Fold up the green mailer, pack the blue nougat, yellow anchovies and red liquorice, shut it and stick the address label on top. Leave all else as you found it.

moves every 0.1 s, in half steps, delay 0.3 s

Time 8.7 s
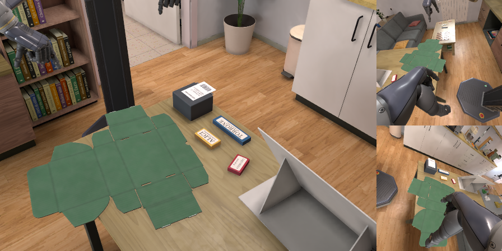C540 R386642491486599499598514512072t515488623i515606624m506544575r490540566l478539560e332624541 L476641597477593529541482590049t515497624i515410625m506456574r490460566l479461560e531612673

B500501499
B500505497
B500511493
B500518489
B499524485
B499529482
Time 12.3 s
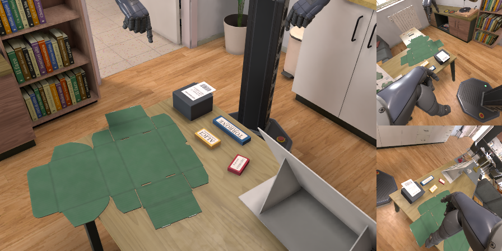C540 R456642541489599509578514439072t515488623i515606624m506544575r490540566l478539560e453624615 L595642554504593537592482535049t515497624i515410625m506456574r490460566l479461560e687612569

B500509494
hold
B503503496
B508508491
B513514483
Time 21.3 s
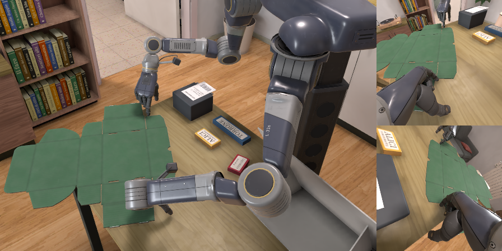C540 R461720543504599513471513405049t515503624i514591625m506544574r490540566l479539560e537680577 L478720424541590512554486417049t515497624i513409625m506456574r490460566l479461560e537646374

R478528435474498522500t500510484i501493489 L439496587497510523500i502505501e439500527
R478528438475498521500t499502491i500497496 L436498587497512523500e434504536
R489516463484500513500t499499499i500499500 L436500587497512523500e437506542
R497504487t500503500i501496498m500500499r500500499l500500499 L436498587497510526500e439502543
Rt500503498i500499500m500499500r500500499l500500499 L437498586497510526500
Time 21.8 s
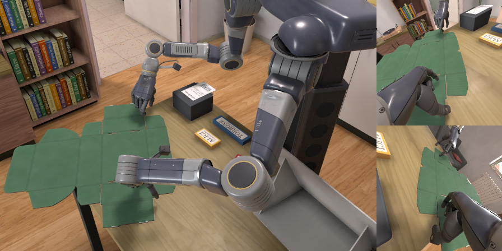C540 R456721532491600497472495404031t516515609i516579609m506544574r490540566l479539560e539683572 L466716438529595507550491414049t515497625i515409625m506456574r490460566l479461560e529643376

Rt501506497i501496498m500500499 L438498584495510525500
Rt501500498i500501500m500500501r500500501l500500501 L445504576498510522500
Rr500500501 L455512561498508519500e461506548
Rt500498500 L475524534500506513500
L494532511
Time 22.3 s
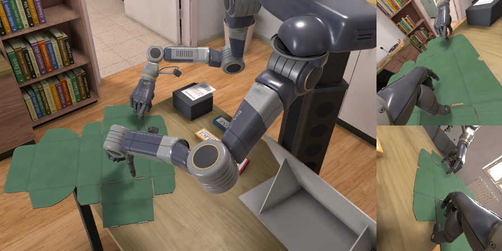C540 R455722528487599493472490405025t516519607i517574607m506544574r490540565l479539559e541684568 L447716461508600501541498409049t515497624i516410625m506456574r490460566l479461560e512644389

L503538500502502504500
Rm500500499 L504536498
L507534495t499498500
Lt499496500i499500500
L506532492500502500500
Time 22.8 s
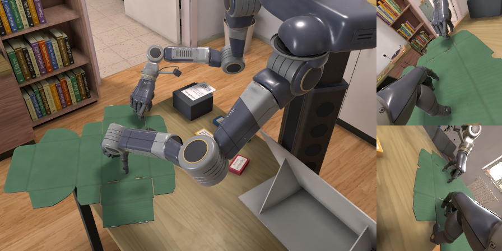C540 R455722528487599493472490405028t516517607i516576607m506544575r490540566l478539560e541684568 L442722468500600501538501407051t516499624i516410625m506456574r490460566l479461560e508648397

R498500499 Lt499495501
Lt499495501
R498502499 L505532494
R497518497 Lt499494501
R495534496
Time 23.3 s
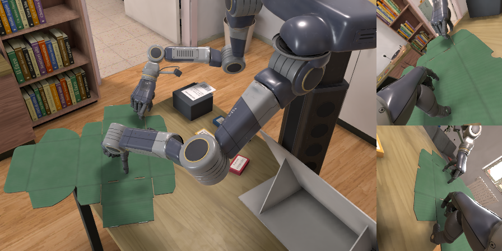C540 R456722528487599493472489405028t516517607i516576607m506544574r490540566l478539560e541684568 L442722468500600501537501407052t516499624i515409625m506456574r490460566l479461560e507649398

R498526490 Lt498493501
R499508486 Lt498492501
R499506479e500500500 Lt498492501
R502506476 Lt498491501i500500501
R501504483
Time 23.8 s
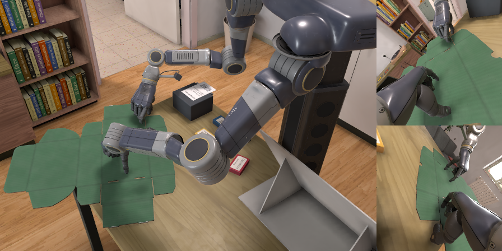C540 R456726528487599493472490405028t515517606i516576607m506544574r490540566l478539560e541685567 L442722468500600500537500407051t515499624i515410625m506456574r490460566l479461560e507649398

R500502487
R500500487t503501500 Lt499494500i500501500
R500494487 Lt500490500i501507500m500500498r500500499l500500499
R500480487 Lt500483500i501515500m500500497r500500497l500500497
R503464484t504503498 Lt500478500i501518500m500500497l501500497
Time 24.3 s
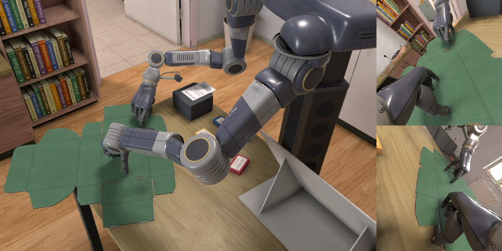C540 R456726525487599494472490405030t514515607i516576607m506544574r490540566l478539560e541685567 L442722468499600501538501407051t515499624i515410626m506456574r490460566l479461560e507649398

R503452474 L506534492500500500500t500483501i501513500m500500497r500500497
R506448461t504504497 Lt499486501i500509500m500500497r500500497l501499497
R508452450t504505497 Lt500490501i500505500m500500497
R511462439 Lt500491501i500503501m500500497r500500497l500500498
R512478429 Lt500492501i500501501m500500497r500499498l500499499
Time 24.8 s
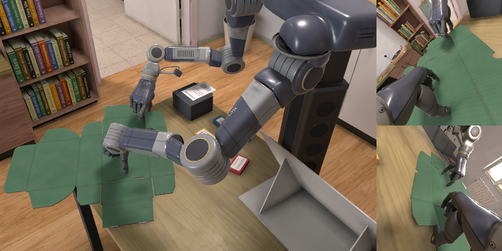C540 R456718523487599494472490405030t515515608i516576607m506544574r490540566l478539560e540684568 L442722468499600501538501407050t515500624i515413626m506456570r490460563l479461557e508649398

R511498424 Lt500494500m500500499r500499499
R511520426 Li501500500m500500502r500499501l500500501
R509536435t502496501e505510475 L504534493m500500503r500500502l500501502
R507548441t501492502 Lt500495501i500503500
R507544444497500500500t500495501 Li500503500
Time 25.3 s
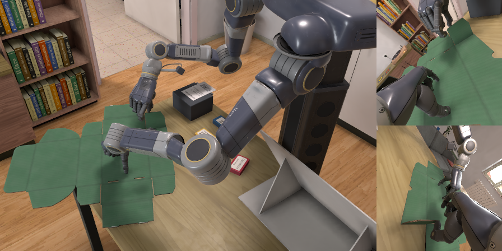C540 R459708508487599493472490405022t517523604i516576607m506544574r490540566l478539560e535684567 L442722468499600501538501407050t515498624i515411626m506456567r490459560l479459554e508649398

R507550451t499496501 Lt499496501i499502500m500500501r500500501
R505554463 Lt499496501i499501500l501500501
R502536478t499497500 Li499500500m500500502r500500501
Rt499498500 Lr500500501l500500501
R497508497t499499500 Lt500497500r500500501l500500501
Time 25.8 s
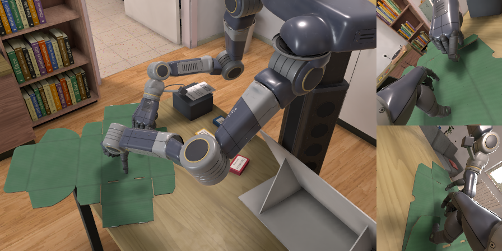C540 R461721494488599493472490404028t518517607i516576607m506544574r490540566l478539560e537687561 L442722468499600501538501407050t516499624i515412625m506456570r490459562l478460556e507649398

Rt499499500 Li500499500m500500501r500500501l500500501
R493504502 Lr500500501l500500501
R477480509t499500499 Lt500497501m500500501r500500501
R456452518
R448432522
R447436524t500500499 Lm500500501r500500501l501500501
